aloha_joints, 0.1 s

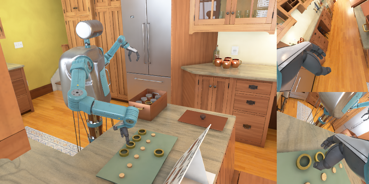R joints 12 73 -21 78 109 -93 -118, 294 -482 84, 0 1 -100, -32 95 1, 63, tips 15 8 124, 24 86 125, 6 86 125. L joints -8 61 50 128 69 -102 20, 326 474 322, 0 0 -100, -99 -15 0, 44, tips 15 -18 124, 24 -76 125, 6 -76 126. Torso joints 456. Base. Camera 408 -1462 735, -3 93 -36, 100 1 -5
[-0.143, 1.061, 0.874, 2.233, 1.204, -1.786, 0.349, 0.45, 0.015, -0.018, 0.124, 0.024, -0.076, 0.125, 0.006, -0.076, 0.126, 0.204, 1.266, -0.366, 1.364, 1.897, -1.620, -2.054, 0.66, 0.015, 0.008, 0.124, 0.024, 0.086, 0.125, 0.006, 0.086, 0.125, 0.456, 0.000, 0.000, 0.000]

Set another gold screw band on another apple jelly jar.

[-0.143, 1.061, 0.873, 2.232, 1.203, -1.785, 0.349, 0.46, 0.015, -0.017, 0.124, 0.024, -0.076, 0.125, 0.006, -0.076, 0.125, 0.217, 1.260, -0.374, 1.253, 1.866, -1.670, -2.180, 0.66, 0.015, 0.008, 0.124, 0.023, 0.086, 0.125, 0.006, 0.086, 0.125, 0.456, 0.000, 0.000, 0.000]
